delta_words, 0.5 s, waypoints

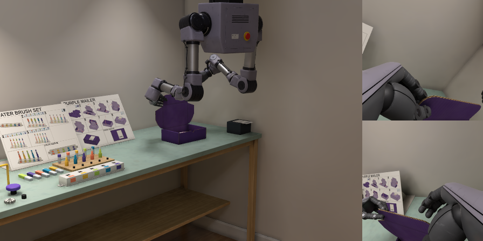R 58 381 3001, -41 64 -65, -79 11 61, 57, tips 15 11 124, 24 83 125, 5 83 125, -14 84 122, -36 83 110. L -97 444 2892, 67 37 64, 69 0 -72, 0, tips 15 -40 124, 21 -53 125, 5 -53 125, -11 -53 121, -29 -50 110. Base. Camera 693, 0 19 98, 100 0 0

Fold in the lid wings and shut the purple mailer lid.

R right 0 open 1t500499500i500500501m500500500r500500500l500500500 L right 5 down 3 near 5 tipaway 13 cw 1 tipleft 13t502483493i499511496m500504498r500503499l500500500 B500500500
